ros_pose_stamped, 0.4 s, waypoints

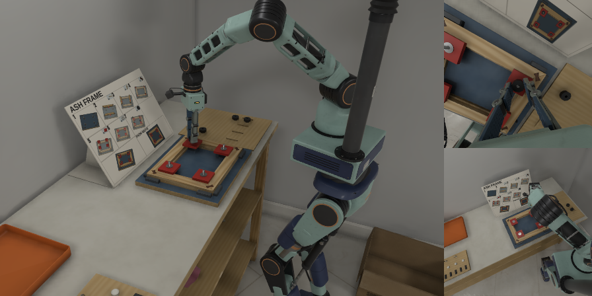R 485 212 70, 0 1 -100, 87 -50 0, 29. Base. Camera -371 1191 772, 51 -70 -50, -80 -61 4
pose: {position: {x: 0.4850, y: 0.2121, z: 0.0701}, orientation: {x: -0.866, y: -0.500, z: -0.003, w: 0.002}}
gripper: {position: 0.0292}
base: {forward: 0.0000, left: 0.0000, turn_left: 0.000}

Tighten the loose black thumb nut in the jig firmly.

pose: {position: {x: 0.4840, y: 0.2118, z: 0.0701}, orientation: {x: -0.899, y: -0.439, z: -0.004, w: 0.002}}
gripper: {position: 0.0194}
base: {forward: -0.0001, left: 0.0001, turn_left: 0.000}
